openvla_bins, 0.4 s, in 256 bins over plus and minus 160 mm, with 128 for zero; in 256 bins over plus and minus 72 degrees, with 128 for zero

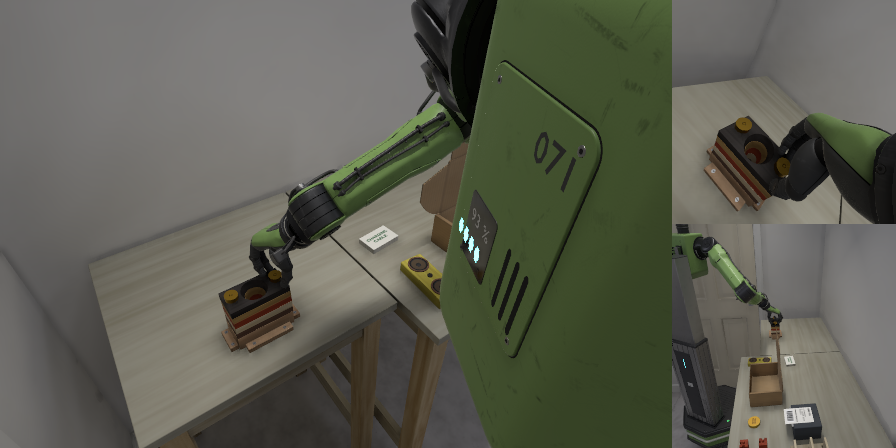R -117 98 786, 1 78 63, -76 -41 51, 36, tips 15 21 124, 23 73 125, 6 72 125, -10 40 66. Base. Camera 686, -2 -78 -62

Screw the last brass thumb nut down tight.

129 127 128 126 87 95 95 128 128 128 128 128 128 128 128 128 128 128 128 128 128 128
